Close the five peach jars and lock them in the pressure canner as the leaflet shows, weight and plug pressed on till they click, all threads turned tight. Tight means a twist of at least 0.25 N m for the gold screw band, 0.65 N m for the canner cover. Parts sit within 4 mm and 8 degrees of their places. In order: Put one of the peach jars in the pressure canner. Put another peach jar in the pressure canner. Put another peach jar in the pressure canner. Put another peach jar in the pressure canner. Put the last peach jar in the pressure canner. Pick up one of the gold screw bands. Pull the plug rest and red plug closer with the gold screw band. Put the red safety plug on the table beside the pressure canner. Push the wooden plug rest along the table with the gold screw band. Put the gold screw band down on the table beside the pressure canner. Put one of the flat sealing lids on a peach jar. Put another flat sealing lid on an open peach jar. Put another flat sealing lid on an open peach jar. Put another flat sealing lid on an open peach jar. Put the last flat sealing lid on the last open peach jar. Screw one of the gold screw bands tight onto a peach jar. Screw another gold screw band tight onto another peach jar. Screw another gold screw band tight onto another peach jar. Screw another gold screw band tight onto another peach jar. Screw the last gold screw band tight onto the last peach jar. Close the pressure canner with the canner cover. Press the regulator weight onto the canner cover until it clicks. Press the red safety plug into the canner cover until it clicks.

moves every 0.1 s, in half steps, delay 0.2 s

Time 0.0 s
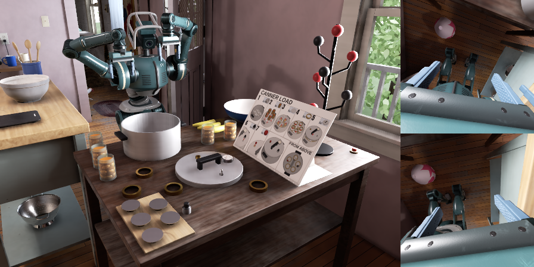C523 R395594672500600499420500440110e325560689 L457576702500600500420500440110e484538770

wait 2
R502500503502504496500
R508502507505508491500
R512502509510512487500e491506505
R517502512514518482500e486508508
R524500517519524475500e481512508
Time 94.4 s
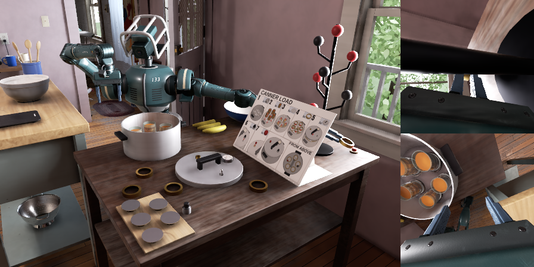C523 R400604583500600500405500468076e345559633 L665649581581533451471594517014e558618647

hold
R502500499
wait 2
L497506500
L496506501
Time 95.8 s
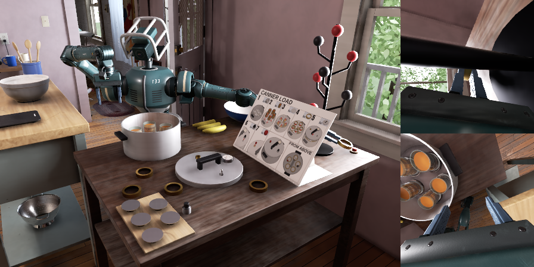C523 R400605583500600500405500468076e346561633 L664650582581533452471594517014e560618652

L499492498
L499484498499498498500
L500482497
L505486496
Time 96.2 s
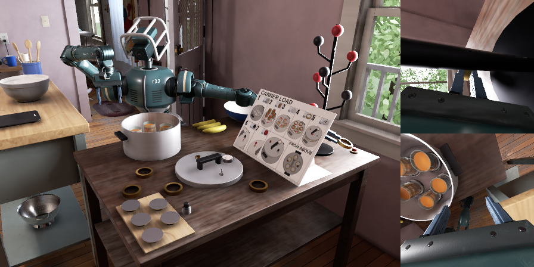C523 R400605583500600500405500468076e346561633 L664649582581533452471594517014e560618653

L508488494
L509488495
L509488495500498497500
L509490495
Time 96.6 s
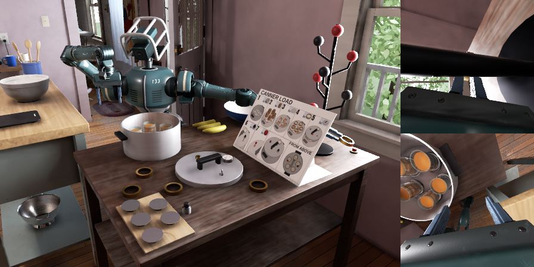C523 R400605583500600500405500468076e346561633 L665646581581533452472595516014e559618651

L506494495500500500500
hold
hold
hold
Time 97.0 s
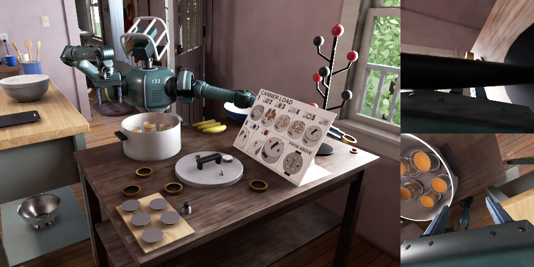C523 R400605583500600500405500468076e346561633 L666644580582532452472595516014e557619645

hold
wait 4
Le500492500
hold
hold
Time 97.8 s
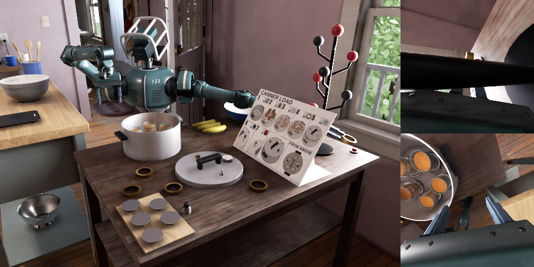C523 R400605583500600500405500468076e346561633 L666644580582532452472595516014e556619644

hold
hold
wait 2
R500504500 L500504500
R500514500e500514500 L500514500e500514500
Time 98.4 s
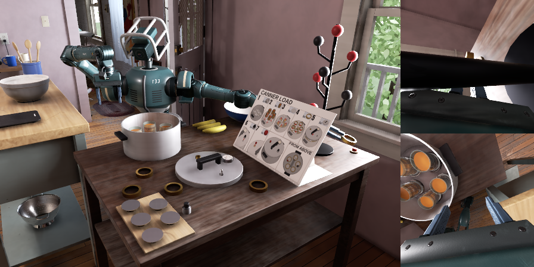C523 R400605583500600500405500468076e346561633 L666644580582532452472595516014e557618644

R500526500e500526500 L500526500e501526502
R500528500e500530500 L500528500e501528502
R500514500e500518500 L500516500e500516500
Re500506500
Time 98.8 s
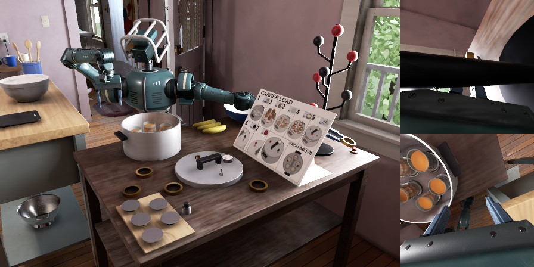C523 R400609583500600500405500468076e345564633 L666648580582532452472595516014e557621644

R500500500
L500500500
hold
hold
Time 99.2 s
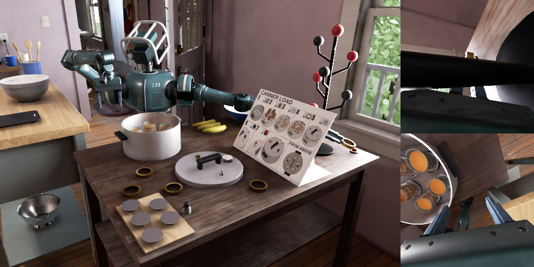C523 R400610583500600500405500468076e345566633 L666649581582532452472595516014e557623644

L500502500
L500506500
L498508501
L497510500
hold
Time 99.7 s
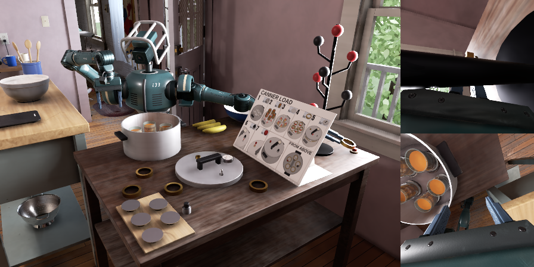C523 R400610583500600500405500468076e345566633 L666649581582531452473595516014e556623644

hold
L497508500
hold
L496508501
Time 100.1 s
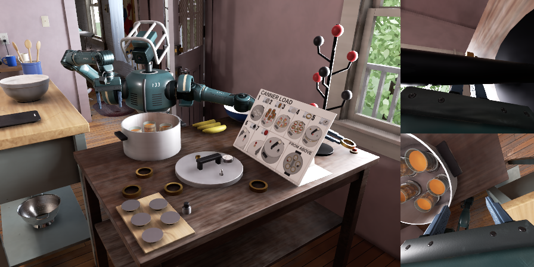C523 R400610583500600500405500468076e345566633 L666649581582531452473595515014e557623644

hold
hold
hold
L496506501
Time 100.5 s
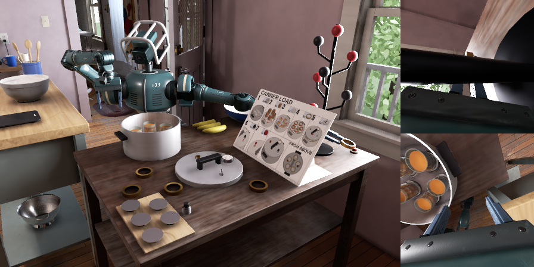C523 R400610583500600500405500468076e345566633 L666650581582531452473595515014e557623646

hold
hold
hold
L496504501
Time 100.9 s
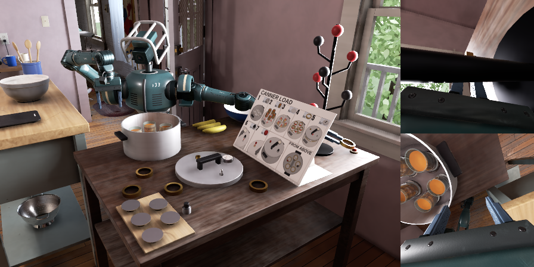C523 R400610583500600500405500468076e345566633 L666650581582531452473595515014e558622647

hold
hold
L497506502
hold
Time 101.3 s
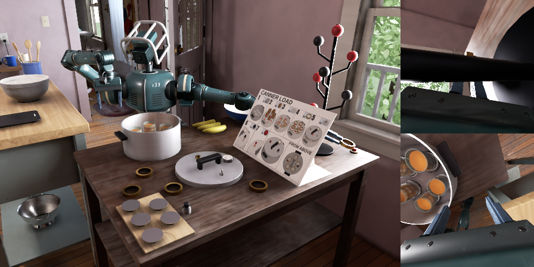C523 R400610583500600500405500468076e345566633 L665650581582531452473595515014e558622648

hold
hold
hold
L496504501
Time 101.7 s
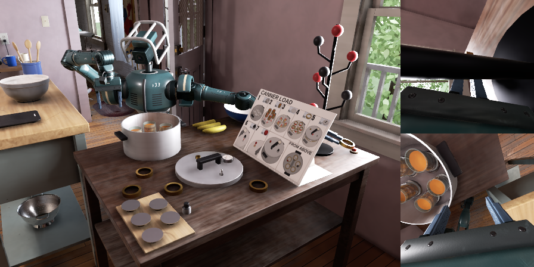C523 R400610583500600500405500468076e345566633 L665650581582531452473595515014e559622649

hold
hold
hold
L497506502
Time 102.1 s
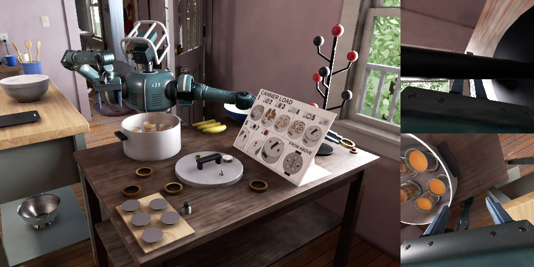C523 R400610583500600500405500468076e345566633 L665650581582531452473595515014e559621649

hold
L496504501
L496504501
hold
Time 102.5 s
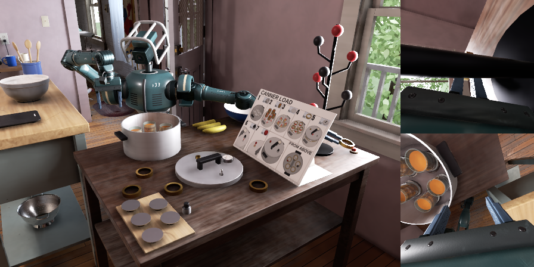C523 R400610583500600500405500468076e345566633 L665650581582531452473595515014e559621650

L496504501
hold
hold
hold
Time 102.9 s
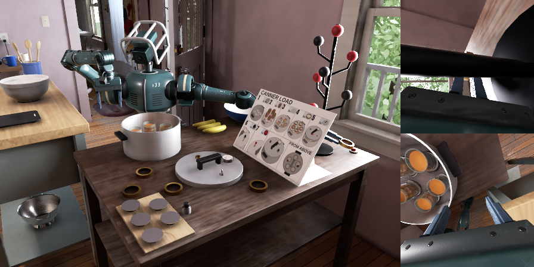C523 R400610583500600500405500468076e345566633 L665650581582531452473595515014e559621651

L497504502
hold
L496504501
L496504501
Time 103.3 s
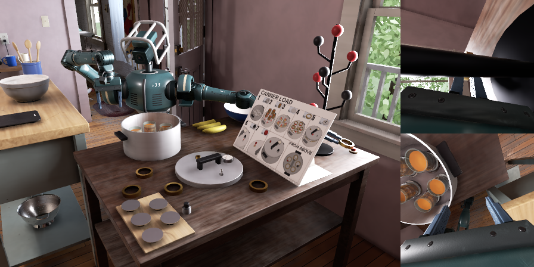C523 R400610583500600500405500468076e345566633 L665650581582531452473595515014e559621651

L494504502
hold
hold
L497506502
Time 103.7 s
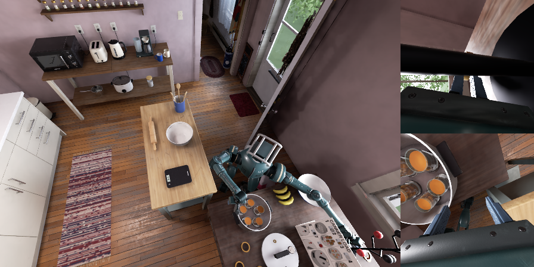C557 R583840316500600500400500497076e545796379 L836880238565531431479595522014e756851336

hold
L495506504
hold
hold
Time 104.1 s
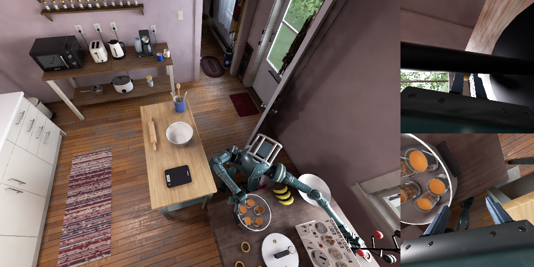C557 R583840316500600500400500497076e545796379 L836880239565531431479595522014e757850337

L497506505
hold
hold
hold
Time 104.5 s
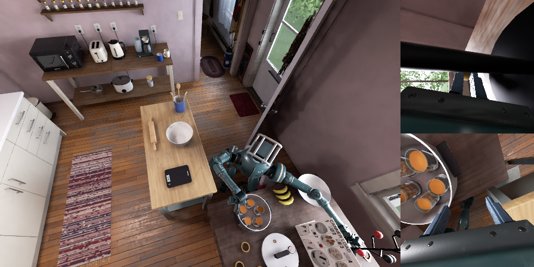C557 R583840316500600500400500497076e545796379 L835880239565531431479595522014e757850338

L491508506505500503500
L488510511507500505500
L485510514505500506500
L485512514505500506500
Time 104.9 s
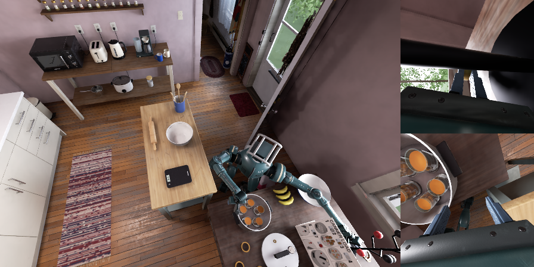C557 R583840316500600500400500497076e545796379 L835880240565531431479595523014e758850339

L488502514
L489500512
L493500507
hold
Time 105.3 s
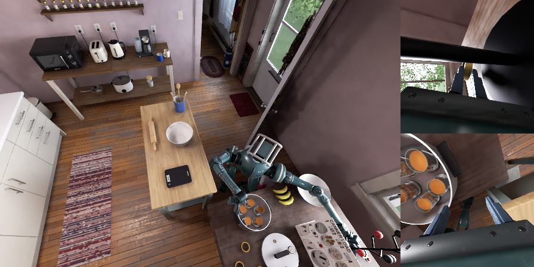C557 R583840316500600500400500497076e545796379 L832882242564535432476593526014e761847344

hold
hold
L500490500
L500480500
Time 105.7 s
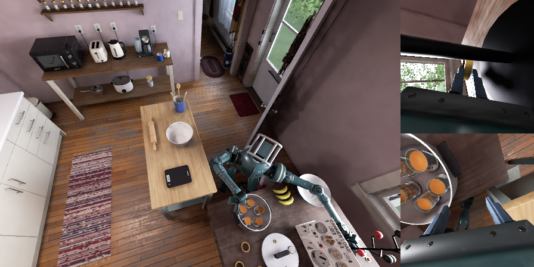C557 R583840316500600500400500497076e545796379 L831882243564535432476593526014e762846346

L499474502
L500474500
L500476500
L500478500
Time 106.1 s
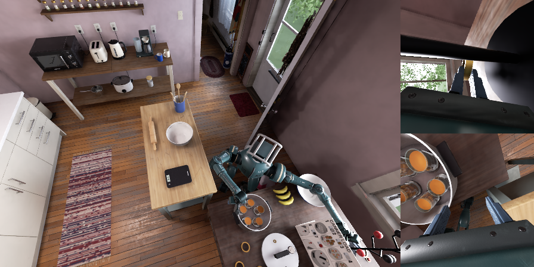C557 R583840316500600500400500497076e545796379 L831878244564536432476593526014e762846347

L500486500
hold
hold
L500500500
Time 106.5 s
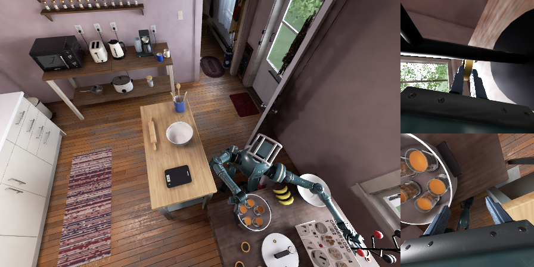C557 R583840316500600500400500497076e545796379 L831874244564536432476593526014e763845348

L501502498
L510506490498500499500
L519512479497500498500
L523516474498500496500
L522516476498500496500
L518514481
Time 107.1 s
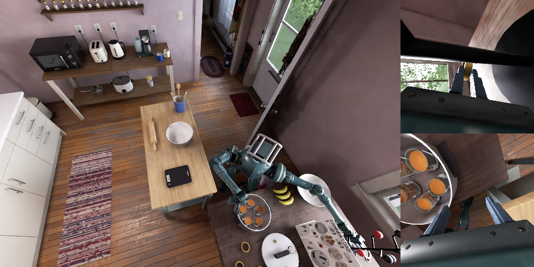C557 R583840316500600500400500497076e545796379 L833875241564534431476594525014e761847344

L514512488498500499500
L509508491
L505508496
L501508498
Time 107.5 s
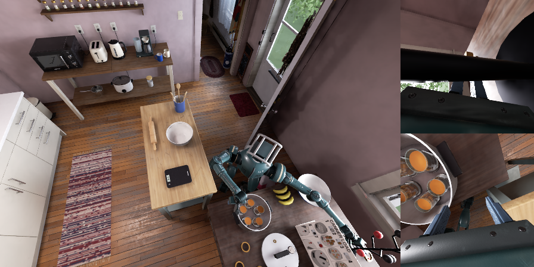C557 R583840316500600500400500497076e545796379 L837878237565533431478595524014e754851333

L502506501
L500506500
L500506500
hold
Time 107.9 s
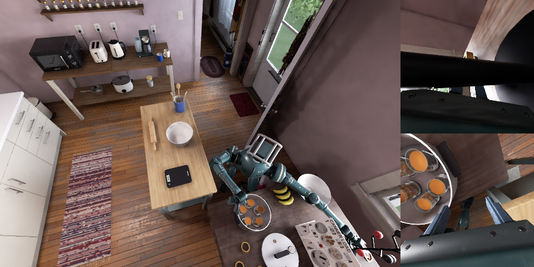C557 R583840316500600500400500497076e545796379 L837880237565532431478595524014e751853330

L499504502
hold
L497504500
L496504502
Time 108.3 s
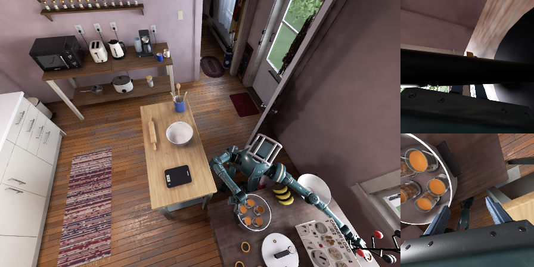C557 R583840316500600500400500497076e545796379 L837880237565532431478595523014e751854330

hold
L498504503
L496504502
L496504502
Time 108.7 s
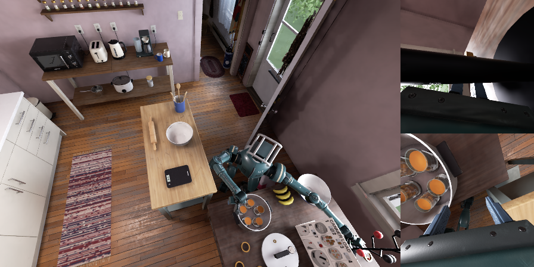C557 R583840316500600500400500497076e545796379 L837880237565531431478595523014e752853331

L496504502
hold
L496504502
L495504504
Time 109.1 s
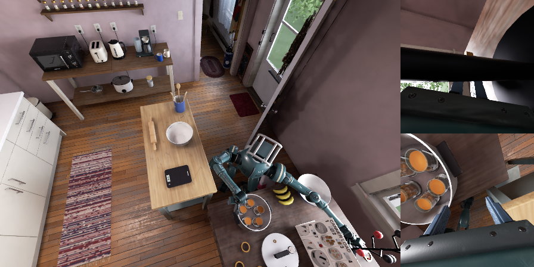C557 R583840316500600500400500497076e545796379 L837880237565531431479595523014e754853333

hold
hold
L498502503
hold
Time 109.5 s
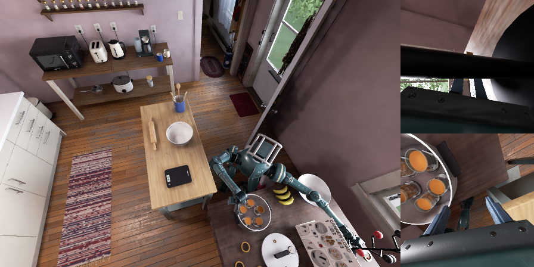C557 R583840316500600500400500497076e545796379 L836880238565531431478595523014e755852334

L496504502
L496504502
hold
L496504502
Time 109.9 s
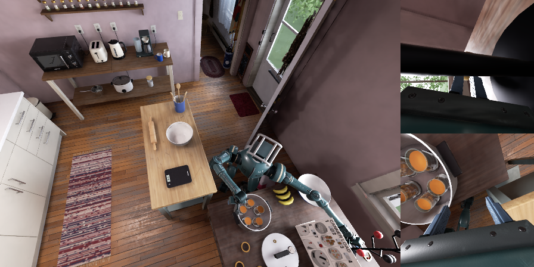C557 R583840316500600500400500497076e545796379 L836880238565531431478595523014e755852335

L496504502
L495504504
hold
hold
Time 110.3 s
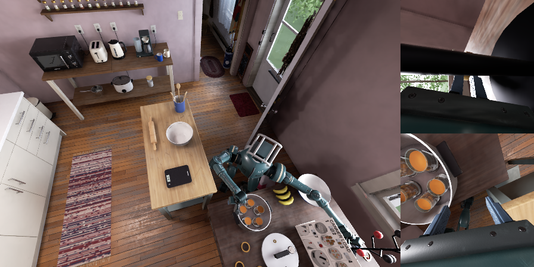C557 R583840316500600500400500497076e545796379 L836880238565531431479595523014e756851336

L496504502
hold
L497504505
hold
